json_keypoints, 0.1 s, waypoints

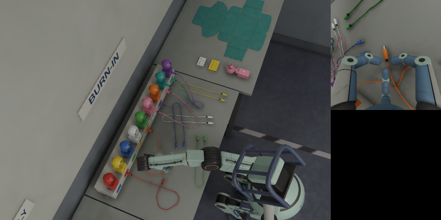R 527 129 28, -32 -51 -80, 42 68 -60, 23, tips 0 -19 133, 17 10 132, -17 10 133. Base. Camera 211 709 1868, 22 -42 -88, -92 -40 -4
{"arm": {"points": [564.7, 190.3, 124.0, 517.7, 114.1, 41.2, 535.7, 143.0, 15.4], "thumb": [0.0, -19.2, 132.6], "index": [16.9, 9.8, 132.3], "middle": [-16.9, 9.6, 132.5]}, "base": [0.0, 0.0, 0.000]}

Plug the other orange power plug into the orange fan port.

{"arm": {"points": [575.5, 177.5, 122.6, 517.0, 109.4, 40.1, 539.6, 135.6, 13.9], "thumb": [0.0, -19.1, 132.6], "index": [16.7, 9.4, 132.6], "middle": [-16.8, 10.2, 132.7]}, "base": [0.3, 0.0, 0.001]}
